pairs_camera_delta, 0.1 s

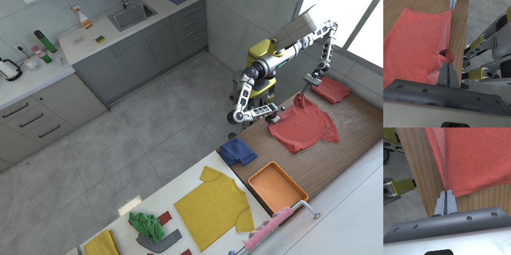R 596 -37 1401, 31 41 86, 54 66 -51, 3. L 854 -274 1420, -45 78 43, -55 -62 56, 2. Base. Camera 1345, -14 -50 -86

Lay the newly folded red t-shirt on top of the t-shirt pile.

R: position x=+6 y=+10 z=+1 rotation rx=+1.4 ry=-1.3 rz=+0.6 grip=+2 | L: position x=+10 y=+19 z=+3 rotation rx=+2.4 ry=-1.0 rz=-0.9 grip=-2 | base forward=+0 left=+0 turn_left=+0.0
